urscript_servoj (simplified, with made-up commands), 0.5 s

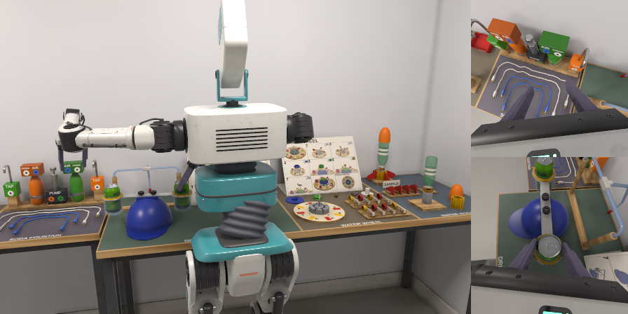R joints 70 6 -83 107 -121 72 26, 362 166 165, 16 49 -86, 95 -31 0, 65. L joints 82 74 -74 69 -103 73 18, 548 627 235, 39 17 -91, 40 -92 0, 84. Torso joints 380. Base. Camera -1192 276 693, 94 -21 -26, -22 -97 -1
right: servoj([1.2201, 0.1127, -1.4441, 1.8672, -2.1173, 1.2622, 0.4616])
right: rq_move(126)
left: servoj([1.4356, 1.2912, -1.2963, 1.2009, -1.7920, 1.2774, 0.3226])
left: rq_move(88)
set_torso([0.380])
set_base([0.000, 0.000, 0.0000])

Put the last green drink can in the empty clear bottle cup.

right: servoj([1.2125, 0.1148, -1.4508, 1.8660, -2.1264, 1.2546, 0.4610])
right: rq_move(88)
left: servoj([1.4353, 1.2908, -1.2964, 1.1999, -1.7917, 1.2768, 0.3221])
set_base([0.000, 0.000, -0.0004])
